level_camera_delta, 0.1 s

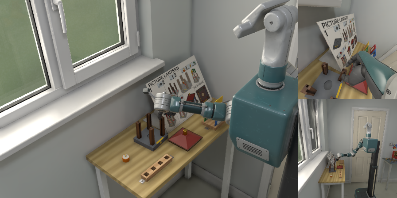R 21 1039 1358, -27 93 24, 61 -3 79, 16, tips 15 26 124, 15 68 126, 6 44 68, -10 40 60, -22 40 55. Base. Camera 1192, -3 57 82, 100 5 0

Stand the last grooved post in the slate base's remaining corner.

R500494500500500500501t500500500i500500500m500500503r500500503l501500502
